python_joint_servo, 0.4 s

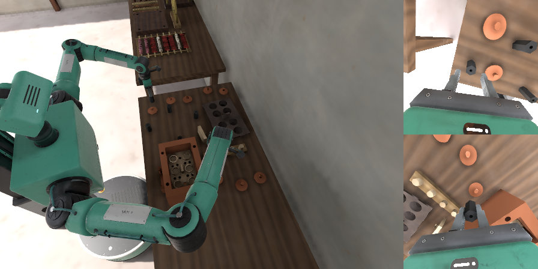R joints 111 34 -116 90 -73 76 -88, 643 -192 908, 1 0 -100, -67 -74 -1, 26. L joints 108 81 -117 114 89 -80 30, 470 466 830, 0 -1 -100, -3 -100 1, 50. Torso joints 525. Base. Camera 393 -575 1788, 22 52 -83, 92 -39 0
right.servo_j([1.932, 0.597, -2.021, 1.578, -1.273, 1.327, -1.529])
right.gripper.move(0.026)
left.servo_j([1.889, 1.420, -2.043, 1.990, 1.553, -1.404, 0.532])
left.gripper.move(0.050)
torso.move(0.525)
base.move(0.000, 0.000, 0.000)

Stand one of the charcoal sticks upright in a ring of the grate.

right.servo_j([2.041, 0.734, -1.997, 1.859, -1.266, 1.381, -1.708])
right.gripper.move(0.014)
left.servo_j([1.889, 1.420, -2.042, 1.990, 1.553, -1.405, 0.532])
base.move(0.000, 0.000, -0.001)
